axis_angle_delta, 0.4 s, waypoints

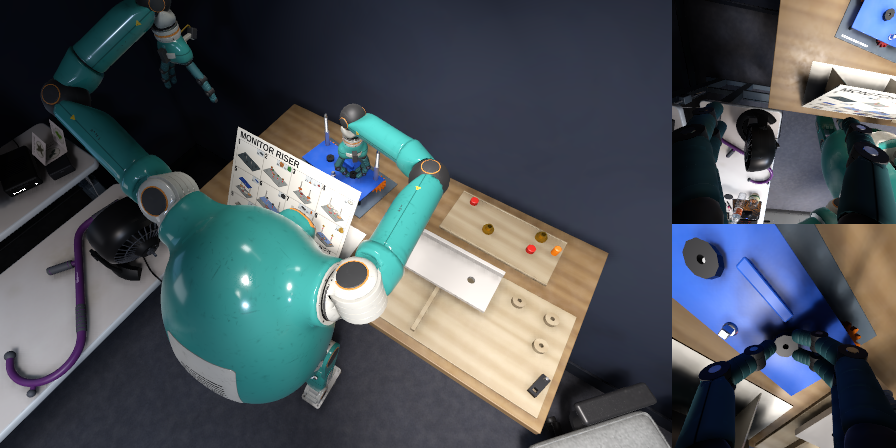R 501 10 910, 0 0 -100, 60 -80 0, 16, tips 0 -17 144, 12 16 145, -12 16 145. L 332 410 1216, -1 -1 -100, 0 -100 1, 126, tips 0 75 145, 12 -74 147, -12 -74 147. Base. Camera -220 -358 1876, 46 28 -84, 48 -88 -3

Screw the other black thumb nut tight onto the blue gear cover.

right position: 0.2 0.0 0.0; rotation: 0.00 -0.01 -1.00 51.6; gripper: 0.1; thumb: 0.0 2.4 -1.2; index: 0.0 -1.9 -0.7; middle: 0.0 -1.7 -0.6
left position: 0.0 0.0 0.0
base: 0.0 0.0 0.0
